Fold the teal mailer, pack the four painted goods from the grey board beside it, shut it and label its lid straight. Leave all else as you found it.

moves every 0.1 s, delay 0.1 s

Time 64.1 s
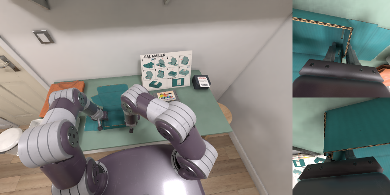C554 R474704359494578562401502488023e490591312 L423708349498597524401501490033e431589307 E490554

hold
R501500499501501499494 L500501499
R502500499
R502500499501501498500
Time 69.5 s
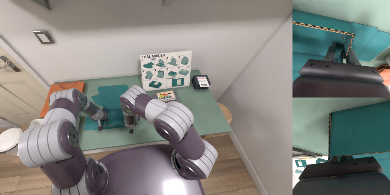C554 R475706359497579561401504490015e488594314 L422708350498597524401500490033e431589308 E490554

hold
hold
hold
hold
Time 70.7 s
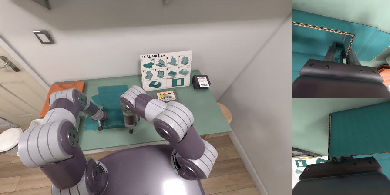C554 R475707359498579561401505490015e488594313 L423708349498597524401500490033e431589308 E490554

hold
hold
hold
hold
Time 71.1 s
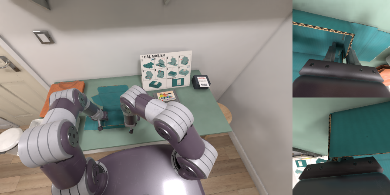C554 R475707359498579561401505490015e488594313 L423708349498597524401500490033e431589308 E490554

hold
hold
R502509502
hold
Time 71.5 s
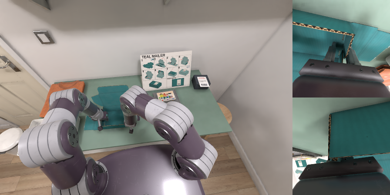C554 R475707359498579561401505490015e488594313 L423708349498597524401501490034e431589308 E490554

hold
L500499501500499500500
L500498501
L500498500500499501500
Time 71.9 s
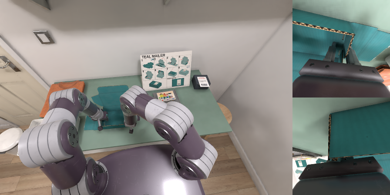C554 R475707359498579561401505490015e488594313 L423708349498597524401501489033e431589308 E490554

L500498500500499501500
hold
hold
L500500501500500500467
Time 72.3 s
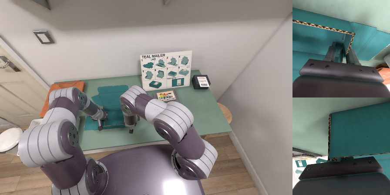C554 R475707358498579561401505490015e488594313 L422707349497597524401500488033e431588309 E490554

hold
hold
hold
hold
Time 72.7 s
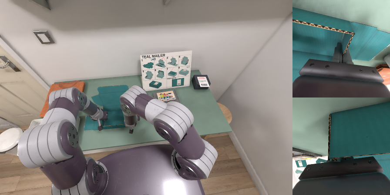C554 R475707359498579561401505490015e489594313 L423707349498597524401501488006e431588308 E490554

hold
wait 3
L500501500
L500502500
L500503500
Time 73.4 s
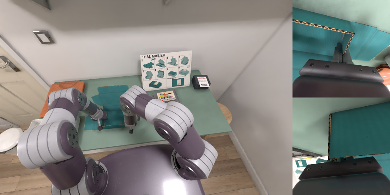C554 R475707359498579561401505490015e489594313 L423707349498597524401501488006e431588308 E490554

L500504500
L500505500
L500506500
L500507500
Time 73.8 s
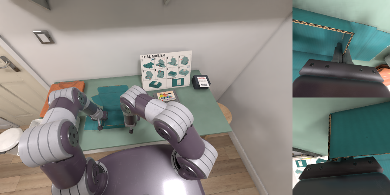C554 R475707359498579561401505490015e488594314 L422707350498597523401501488006e431588309 E490554

L500508500
L501509500
hold
L501509499
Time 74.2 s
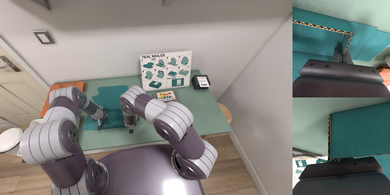C554 R475707359498579561401505490015e488594314 L422707350498597523401501488006e430589310 E490554

L501509499
hold
hold
R502509502504500499510 L501510499
R502510502504500499504
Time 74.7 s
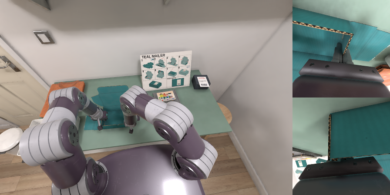C554 R475707359498579561401505490015e488594314 L422707350498597523401501488006e430589310 E490554

L501510500
R502510502 L501511500
R502511502
L501512500
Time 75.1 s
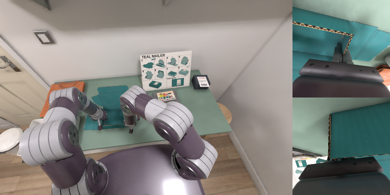C554 R475707359498580561401505490019e488594314 L422708350498597524401501488006e430589310 E490554

hold
hold
hold
R502511502505500499481
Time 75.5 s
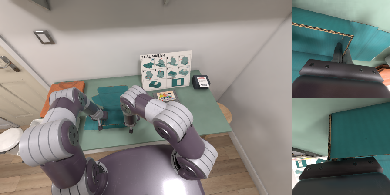C554 R475707359498580560401505490019e488594314 L422708351498597524401501488006e430589310 E490554

hold
hold
hold
R502510502
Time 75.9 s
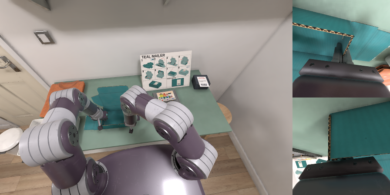C554 R474707359497580560401504490014e488594314 L422708351498597524401501488006e430590310 E490554

hold
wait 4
L500509500
L500506499
L500503499
